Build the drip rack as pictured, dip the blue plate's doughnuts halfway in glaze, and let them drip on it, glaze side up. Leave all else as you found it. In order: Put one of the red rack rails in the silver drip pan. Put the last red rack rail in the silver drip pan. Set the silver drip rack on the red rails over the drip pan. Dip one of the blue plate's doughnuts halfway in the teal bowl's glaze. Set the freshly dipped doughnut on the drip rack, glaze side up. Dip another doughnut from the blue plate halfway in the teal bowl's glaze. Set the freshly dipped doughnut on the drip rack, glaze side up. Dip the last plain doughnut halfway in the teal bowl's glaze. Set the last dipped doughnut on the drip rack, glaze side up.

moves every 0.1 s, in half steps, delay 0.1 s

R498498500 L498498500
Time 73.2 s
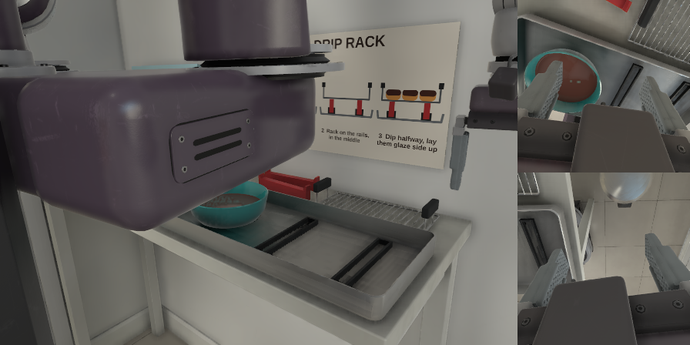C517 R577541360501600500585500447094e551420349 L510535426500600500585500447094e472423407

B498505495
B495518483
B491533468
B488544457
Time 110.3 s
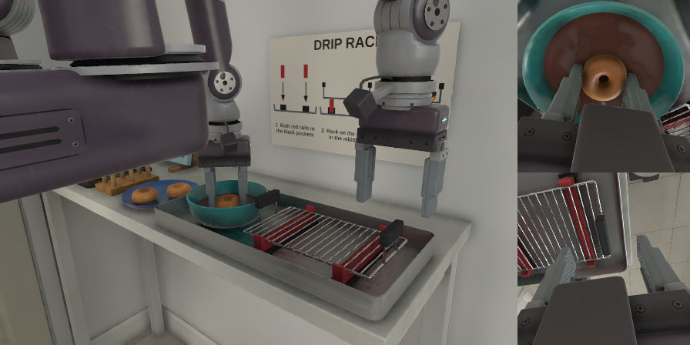C517 R544546363500600500575500434075e526422354 L483565415500600500600500500049e465441410

hold
hold
R498496500
R498490500499500496500 L498494502
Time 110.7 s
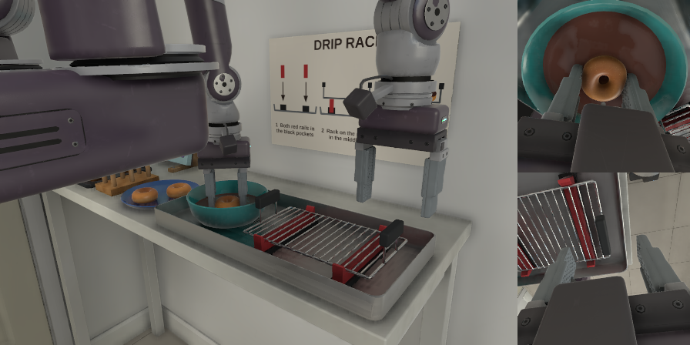C517 R544546363500600500575500434075e526422354 L483565415500600500600500500049e465441410

R498484500500498492500 L498490502
R498476502501494486500 L498480502504500501500
R495472507503492482500 L498472502506500501500
R489472514514490480500 L498462502508500500500
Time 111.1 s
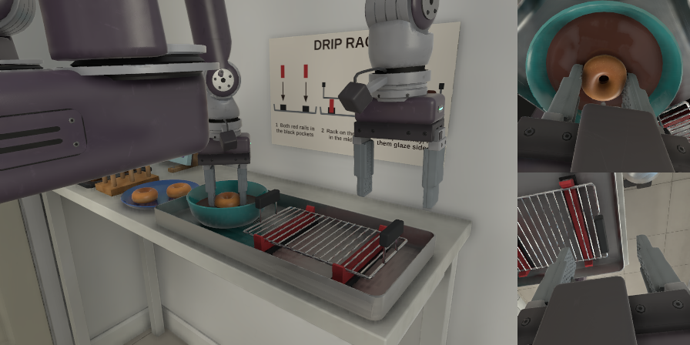C517 R544542363509600501577494437075e520418353 L483562415500600502600500500049e464438409

R484478521522488482500 L498460502511500496500
R477486526529486485500e483492484 L502460500508502489500
R474492530533486488500 L507466497502502480500
R473492533536486493500 L509474498496502471500
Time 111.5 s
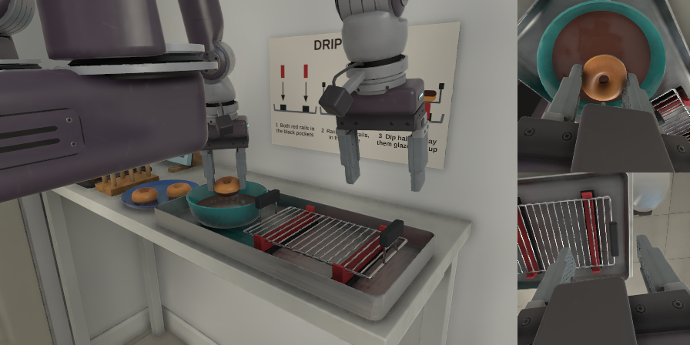C517 R540539368519596521582496443075e515416349 L484554415508599507600492499049e458431406

R471492533536484495500 L511478496493502464500
R470492531535484497500 L511478496491502462500
R468492530535482501500 L509478494489504463500
R466492528533480508500 L509478494489504463500
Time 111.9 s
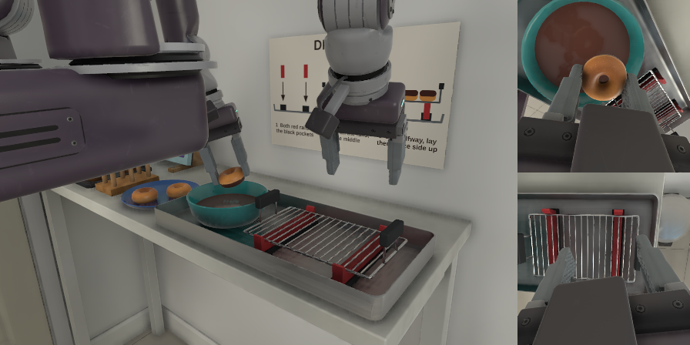C517 R534537375517587546588507454075e519418346 L486549414534594500594466498049e451428409

R466492528530478512500 L511478494487504463500
R468492528530478514500 L511478494485506464500
R466492528530478514500 L510478492482508468500
R466492526532478514500 L509478487479510470500
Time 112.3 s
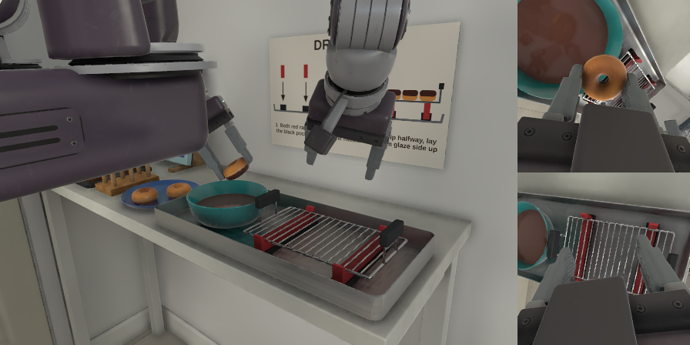C517 R527536381500576564593524471075e527422343 L489545412555582489583444499049e448429415

R466492526532476512500 L509480487477510469500
R466490526530478512500 L509480487475510471500
R466488526530478514500 L509478487475512471500
R467488524530478514500 L508476489475512471500
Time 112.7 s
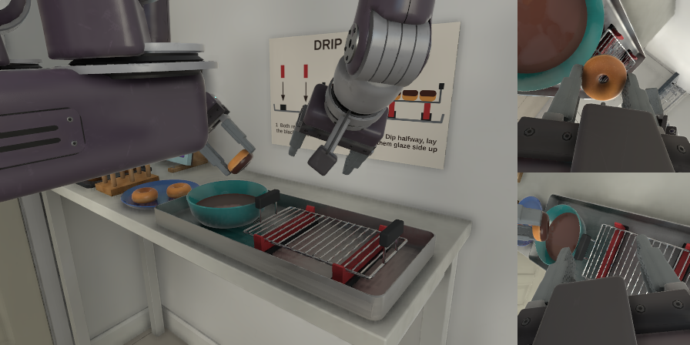C517 R520534387482560578593537493075e534430342 L491541410569566471570428504049e447434425

R467490524530478514500 L506478489475512471500
R465490522532478514500 L506478489475512471500
R465488522532478514500 L506476489476512469500
R465488522530478512500 L506476489477512469500
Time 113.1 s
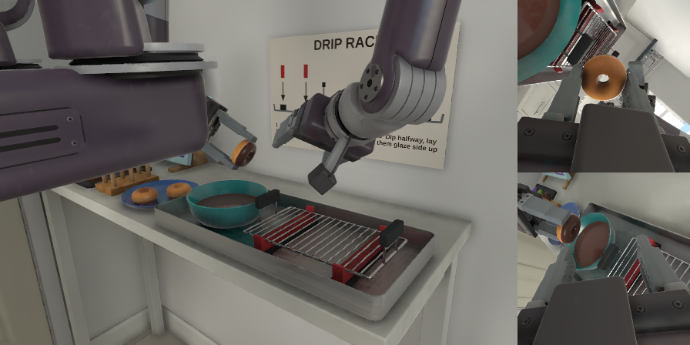C517 R514532392463539584587545517075e540441343 L493536408578544455554417513049e446443434

R467488522530478512500 L504476489477512471500
R466486520530476512500 L504476489475512471500
R466486518530478514500 L504476491475512471500
R468488518530478514500 L504474491476512469500
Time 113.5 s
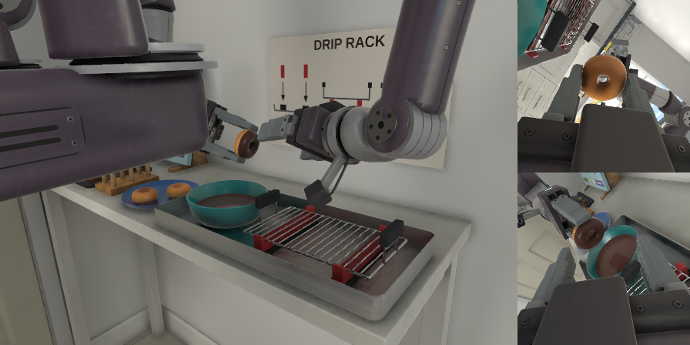C517 R507529396447517583578547541075e543451348 L494531406580518442538411524049e446453439

R468488518530478514500 L502474492477510471500
R470488517528480512500 L502478492479510473500
R475490513522484510500 L499480494482508476500
R482492509517488507500 L499486494487506483500
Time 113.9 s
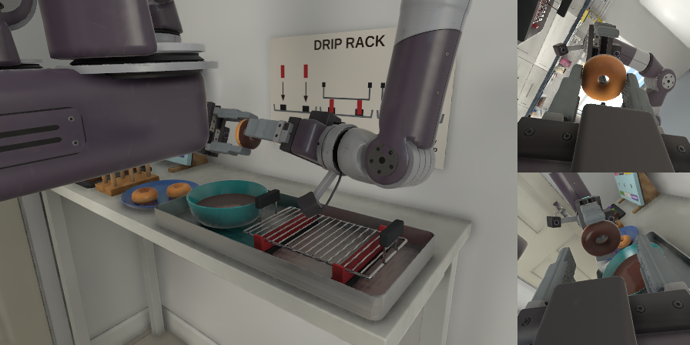C517 R501527400434496575567544560075e543461356 L495527404576494435523409535049e448462441

R487494504511494504500 L499490496492504490500
L498494498495502495500
hold
R498500500500500500500
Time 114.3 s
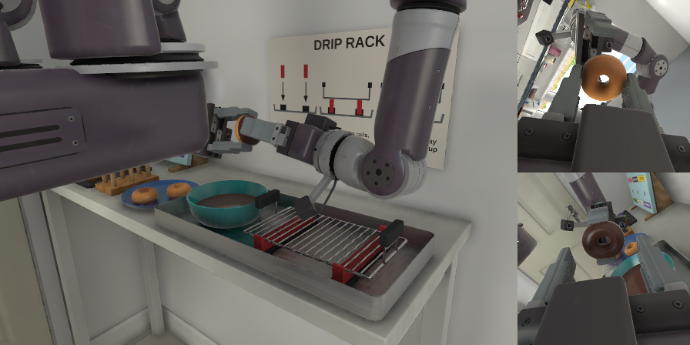C517 R500527400432491573564542564075e543464358 L495526404575488435520410539049e449465441

hold
hold
R495498503
R491496506
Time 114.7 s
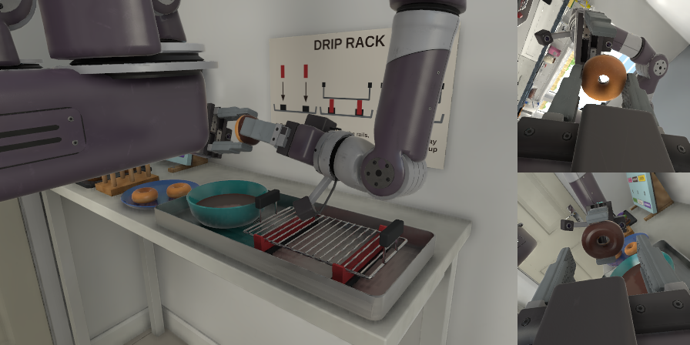C517 R500527400432491573564542564075e542464359 L495526404575488435520410539049e449465441

R484496511
R479496514
R476496518498498500500
R478494520
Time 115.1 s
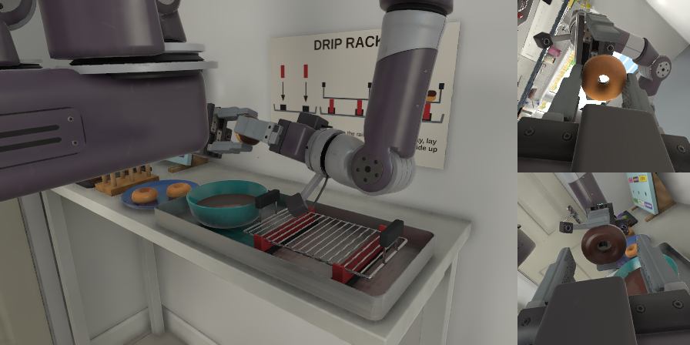C517 R496526403432492573564542565075e540463363 L495526404575488435520410539049e449465441

R480496519
R483496513
R490498508
R493498505
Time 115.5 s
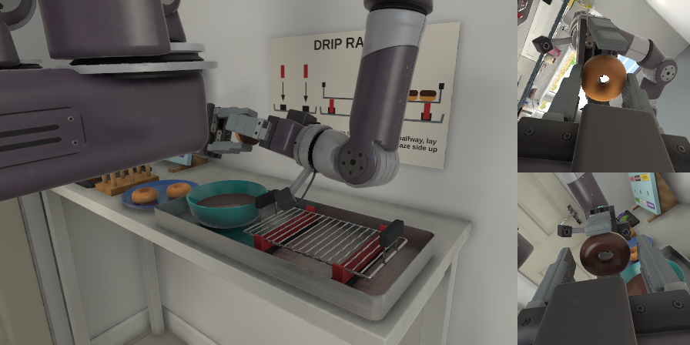C517 R493526407431492572563543565075e538463367 L495526404575488435520410539049e449465441

hold
hold
hold
R500498498500500498475 L500498498
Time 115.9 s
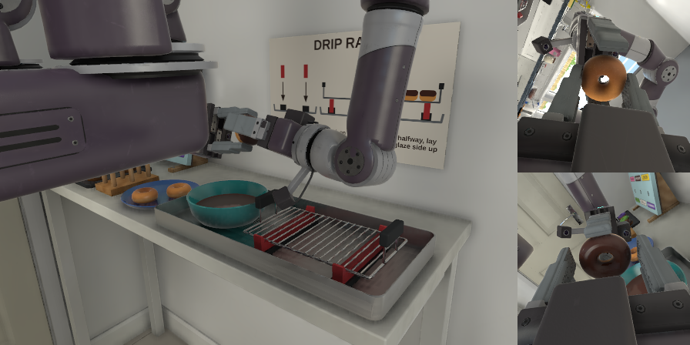C517 R493526407432492572563543565075e537463367 L495526404575488435520410539049e449465441

R501498496 L501498496
R501498496 L501498496
L501498496
R498498498
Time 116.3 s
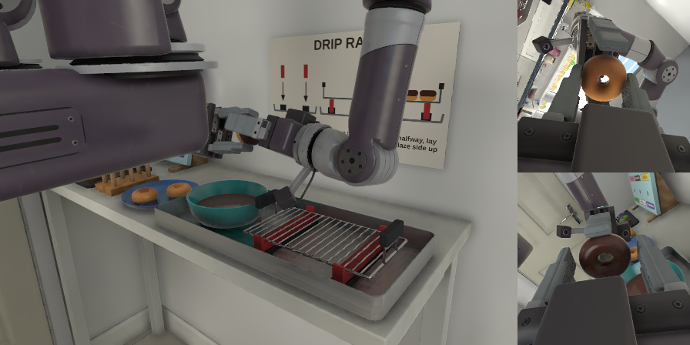C517 R493526407431492572564542565075e538462367 L496526403575488435520410539049e450465440

hold
hold
hold
hold
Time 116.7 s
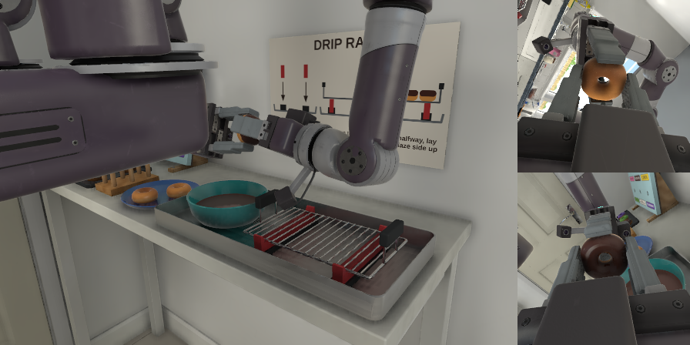C517 R493526407431492572564542565051e538462366 L496526403575488435520410539049e450465440

hold
L498500500500500500522
hold
hold
